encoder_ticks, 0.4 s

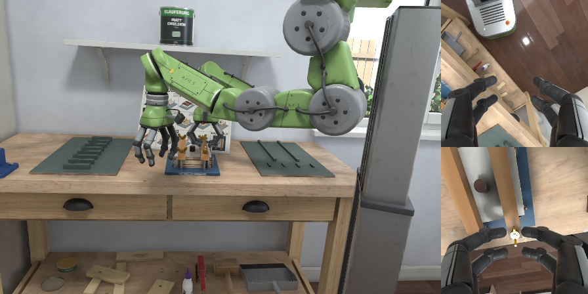R joints -4 -27 78 63 61 -149 -130, 453 -171 987, 0 -1 -100, -96 -27 0, 21, tips 19 -19 130, 18 18 131, -18 19 131, -18 -18 131. L joints -10 -22 93 40 56 -143 -39, 482 127 1023, 0 -1 -100, 25 97 -1, 60, tips 18 38 147, 18 -38 147, -18 -38 146, -18 38 146. Torso joints 793. Base. Camera 20 953 1323, 30 -91 -27, -94 -33 6
1998,1741,2934,2760,2737,354,565,21,19,-19,130,18,18,131,-18,19,131,-18,-18,131,1937,1794,3106,2501,2689,425,1609,60,18,38,147,18,-38,147,-18,-38,146,-18,38,146,793,0,0,2048

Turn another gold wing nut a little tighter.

1998,1741,2923,2769,2736,354,534,21,19,-19,131,18,18,130,-18,20,130,-18,-18,130,1937,1794,3106,2501,2689,425,1609,60,18,38,147,18,-38,146,-18,-38,146,-18,38,146,793,0,0,2048
